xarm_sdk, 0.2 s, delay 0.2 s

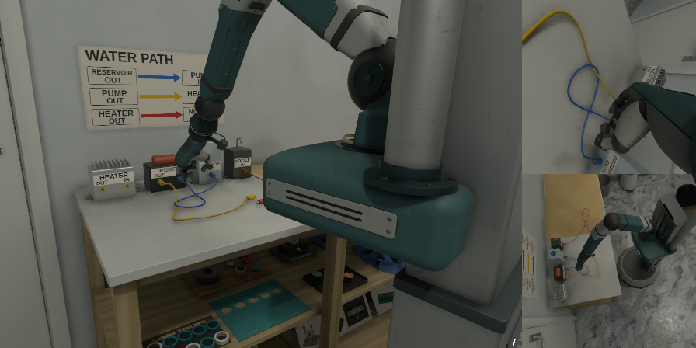R 641 -38 80, 29 -58 -76, 54 76 -37, 13, tips 18 27 106, 17 67 108, 7 43 74. Base. Camera -191 512 338, 69 -68 -25, -70 -72 2
arm.set_servo_cartesian([641.2, -37.9, 79.6, -153.8, 32.3, 159.3])
arm.set_gripper_position(115)
arm.move_thumb(17.7, 27.0, 106.1)
arm.move_index(17.3, 66.8, 107.8)
arm.move_middle(6.6, 43.1, 74.4)
base.move(0.0, 0.0, 0.0)

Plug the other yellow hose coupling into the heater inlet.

arm.set_servo_cartesian([566.6, -125.0, 65.2, -169.4, 37.4, 129.5])
arm.set_gripper_position(117)
arm.move_thumb(17.6, 27.2, 106.1)
arm.move_index(17.2, 66.6, 107.8)
arm.move_middle(6.6, 43.2, 74.6)
base.move(-0.1, 0.0, 0.0)
